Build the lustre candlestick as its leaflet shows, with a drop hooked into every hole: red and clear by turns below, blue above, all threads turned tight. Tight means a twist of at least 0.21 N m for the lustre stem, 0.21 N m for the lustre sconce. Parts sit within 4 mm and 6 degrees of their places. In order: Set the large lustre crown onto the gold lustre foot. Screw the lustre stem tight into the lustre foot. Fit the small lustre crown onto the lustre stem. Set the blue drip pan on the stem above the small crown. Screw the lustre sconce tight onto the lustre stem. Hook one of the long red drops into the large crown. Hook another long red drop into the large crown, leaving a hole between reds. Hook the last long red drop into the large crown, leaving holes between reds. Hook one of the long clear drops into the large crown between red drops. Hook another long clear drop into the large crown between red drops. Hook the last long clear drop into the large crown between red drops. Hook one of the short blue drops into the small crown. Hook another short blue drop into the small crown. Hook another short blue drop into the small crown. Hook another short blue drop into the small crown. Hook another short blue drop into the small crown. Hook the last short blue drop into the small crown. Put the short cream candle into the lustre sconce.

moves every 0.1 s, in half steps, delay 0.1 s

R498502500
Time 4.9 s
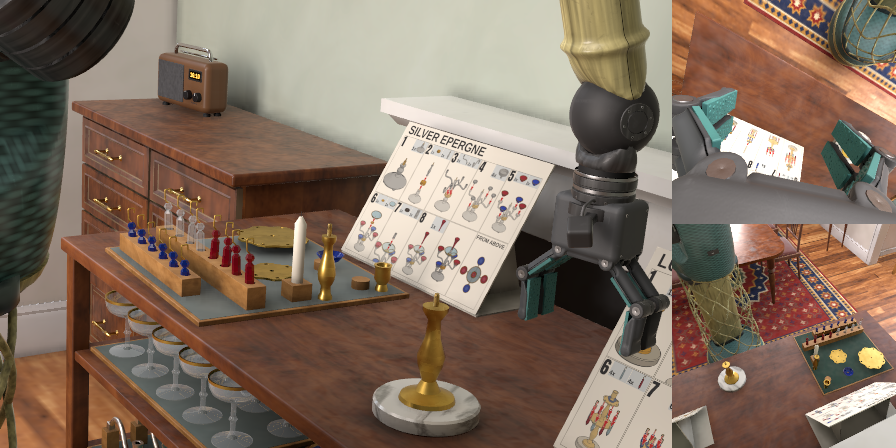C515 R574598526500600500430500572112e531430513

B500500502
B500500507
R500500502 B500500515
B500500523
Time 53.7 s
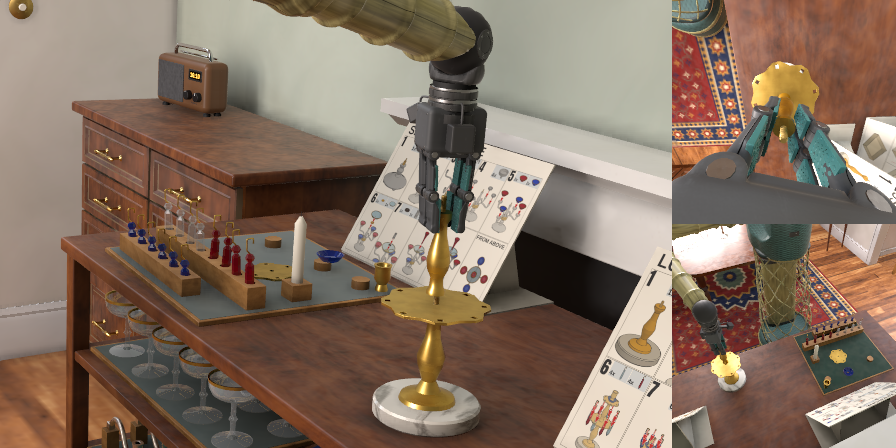C515 R544590610501600500597499525022e462505526

R498506506
hold
R496504504
R498504504
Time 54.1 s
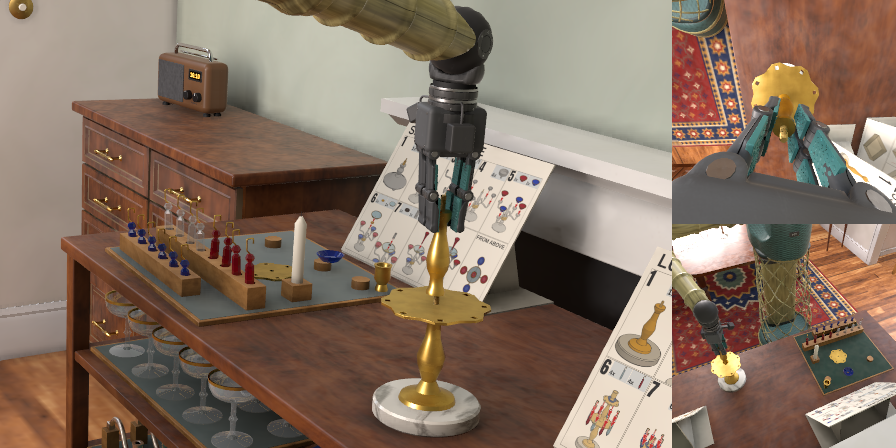C515 R544590611501600500597499525022e462505527

R502504504
R502504506
hold
R502506504
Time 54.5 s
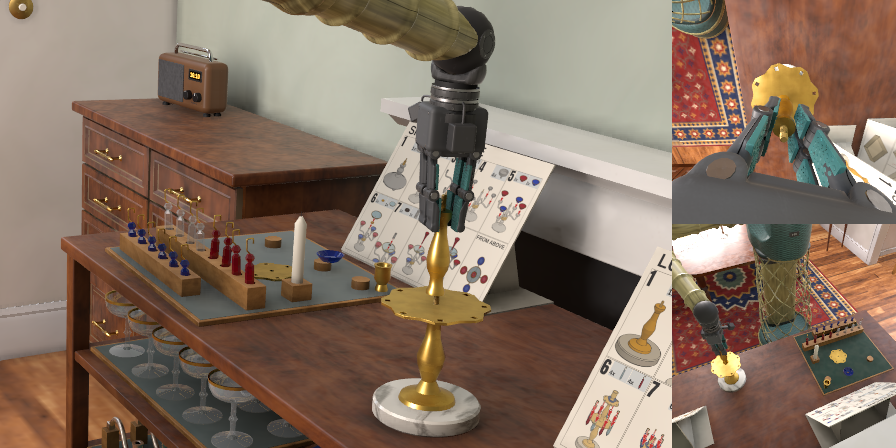C515 R544590611500600500597501525022e463505528

R504504502
R506504500
R506504500
R504504498
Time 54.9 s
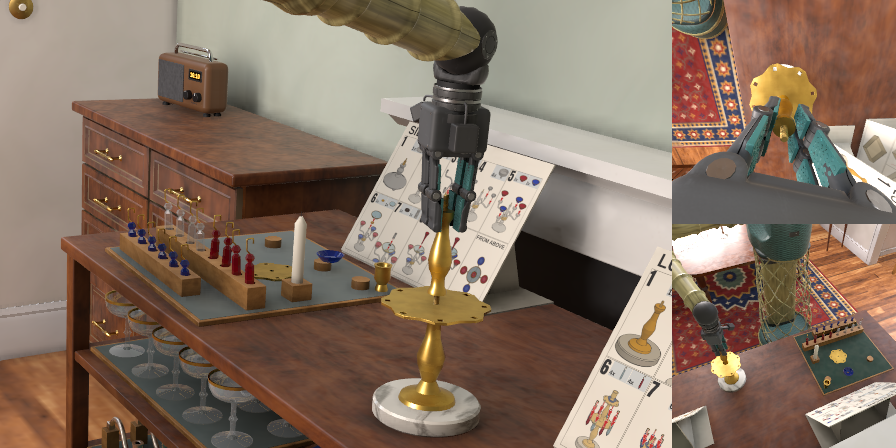C515 R545590611499600500597501525022e463505528

R500504498
R500504498
R502504500
hold
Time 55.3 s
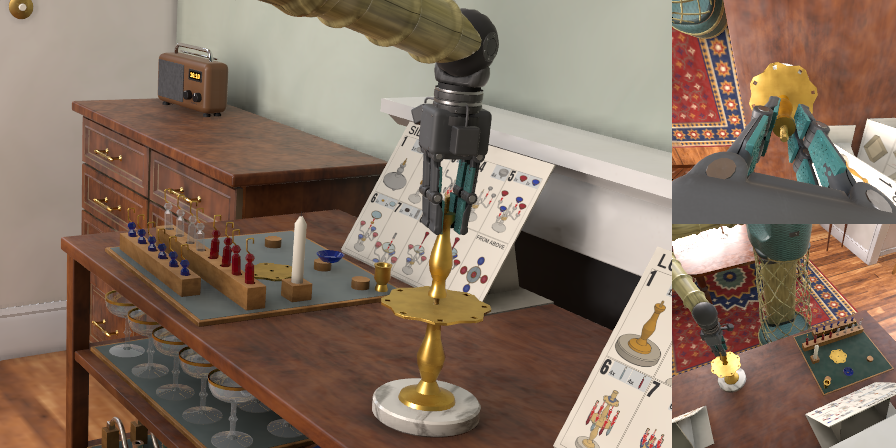C515 R545591611499600501597501525022e463505528

R498502502
R498502502500500500500
R498502502500500502500
R498504502500500504500
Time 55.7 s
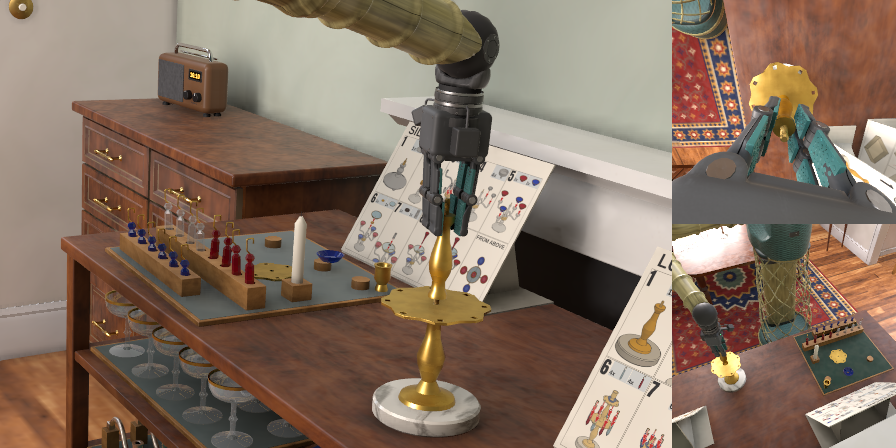C515 R545592611498600500597502525022e463505528

R498504502
R498504502
R498504500
R498504500
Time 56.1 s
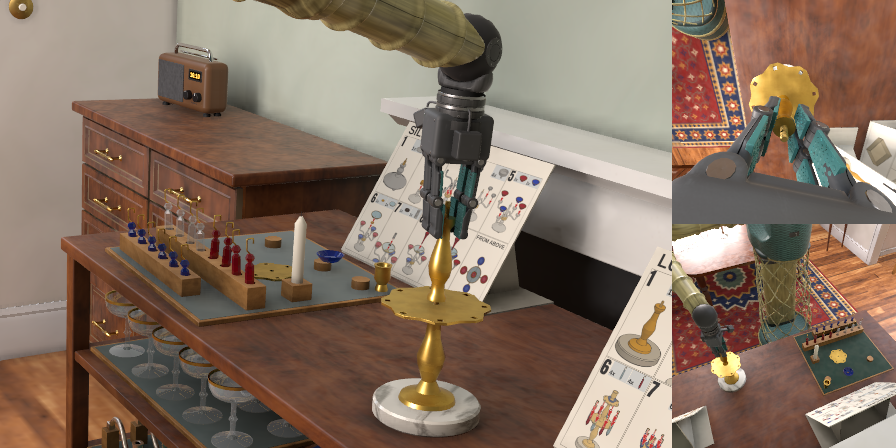C515 R545593610498600500597502525022e464506529

R498506504500500500500
R500506504
R500508504500500498500
R498506502
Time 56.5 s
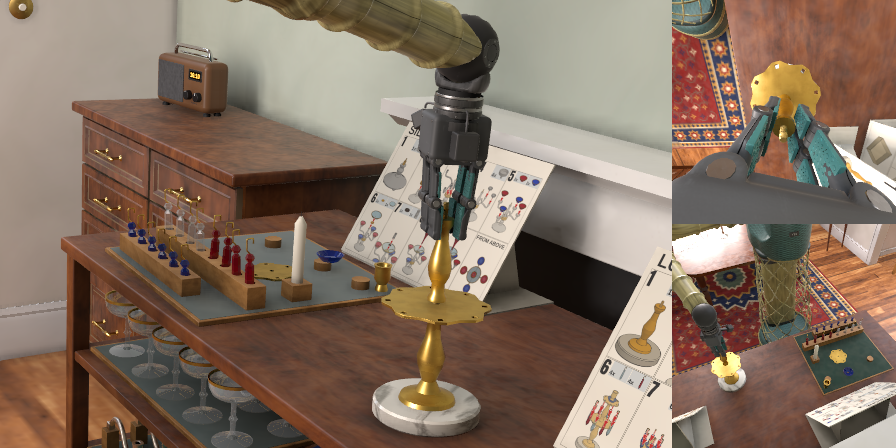C515 R545593610499600501597501525022e463506528

hold
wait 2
R498504502500498500500
R500500502500500500500
hold
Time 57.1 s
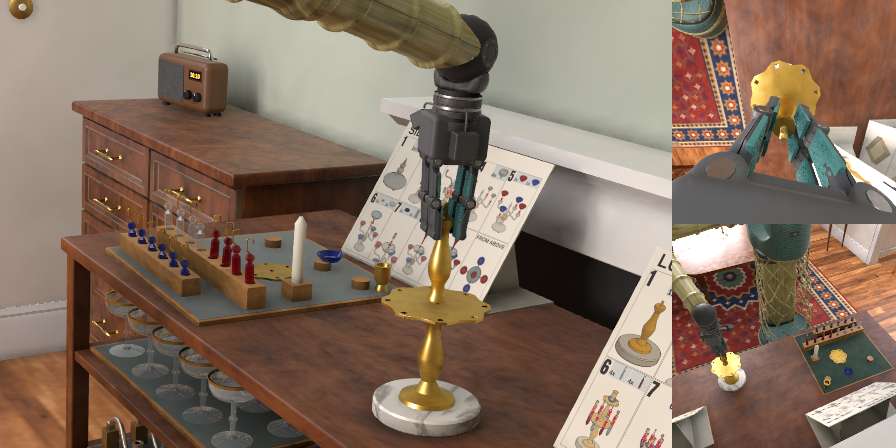C515 R545593610499600501597501525022e463506528

hold
hold
hold
R500498502500542500500
R500498502498584500500
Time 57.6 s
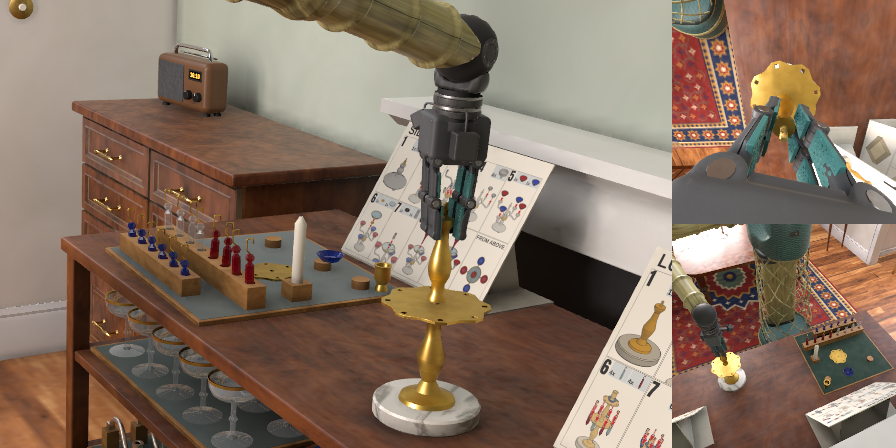C515 R545593610499600501599501513022e463506528

R498498502498598500500
R498498502498600500500
R498498502498600500500
R498498502498598502500
